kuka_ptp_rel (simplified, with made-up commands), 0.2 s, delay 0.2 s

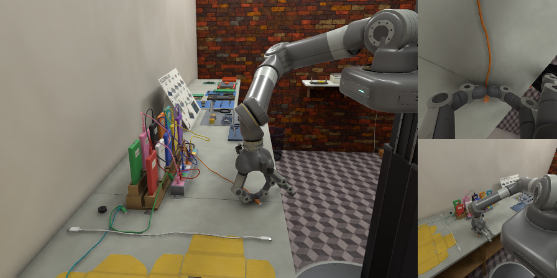R joints 55 102 64 121 97 -93 78, 435 55 806, -7 -2 -100, -93 -35 7, 0, tips 0 -13 157, 30 116 164, 0 8 160, -30 115 165. Torso joints 911. Base. Camera 583 951 1338, 0 -94 -34, -100 1 -1

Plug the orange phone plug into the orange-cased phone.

PTP_REL {A1 0.20, A2 -0.53, A3 0.92, A4 0.74, A5 1.19, A6 -0.89, A7 0.51}
SET_index({index_x 0.0, index_y -8.7, index_z 5.2})
SET_ring({ring_x 0.0, ring_y -6.0, ring_z 3.7})
